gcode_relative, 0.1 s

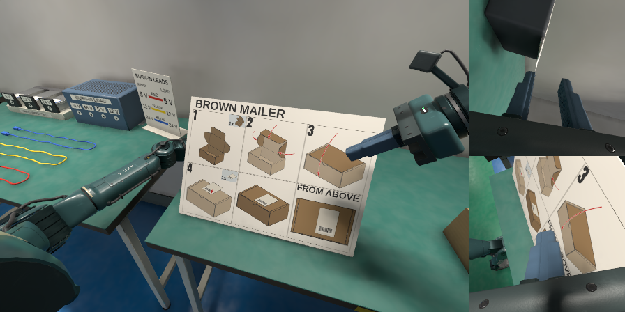R 462 -70 236, 8 70 -71, 100 -10 1, 0. L 642 241 94, 76 -64 -5, 7 1 100, 30. Base. Head 20 37. Camera 111 30 452, 75 27 -60, 34 -94 0

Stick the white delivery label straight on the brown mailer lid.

T1 G91 G1 X0.0 Y0.0 Z0.0 A0.0 B0.0 C0.0 S0.4
T2 G91 G1 X7.4 Y-6.5 Z-5.3
